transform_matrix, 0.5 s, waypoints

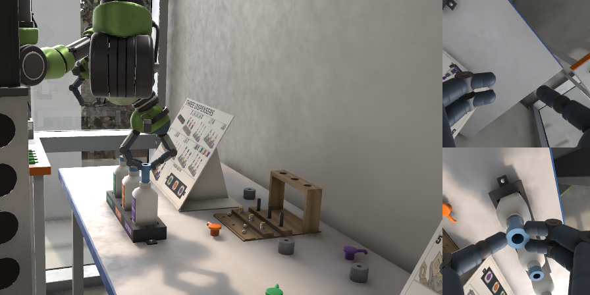R 227 -104 162, -7 3 -100, -80 60 7, 17, tips 0 -18 129, 12 17 131, -12 16 130. L 367 385 243, 0 0 -100, -34 94 0, 45, tips 0 32 130, 12 -31 131, -12 -31 131. Base. Camera -479 -1051 464, 69 69 -20, 71 -70 5
right matrix: -0.597 -0.799 -0.067 0.227 -0.802 0.597 0.032 -0.104 0.014 0.073 -0.997 0.162; gripper: 0.017; thumb: 0.000 -0.018 0.129; index: 0.012 0.017 0.131; middle: -0.012 0.016 0.130
left matrix: -0.940 -0.340 -0.003 0.367 -0.340 0.940 -0.003 0.385 0.003 -0.002 -1.000 0.243; gripper: 0.045; thumb: 0.000 0.032 0.130; index: 0.012 -0.031 0.131; middle: -0.012 -0.031 0.131
base: 0.000 0.000 0.000

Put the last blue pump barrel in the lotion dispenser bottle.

right matrix: -0.597 -0.799 -0.066 0.227 -0.802 0.596 0.033 -0.103 0.013 0.073 -0.997 0.134; gripper: 0.002; thumb: 0.000 -0.011 0.127; index: 0.012 0.009 0.128; middle: -0.012 0.010 0.126
left thumb: 0.000 0.032 0.129; index: 0.012 -0.031 0.130; middle: -0.012 -0.031 0.130
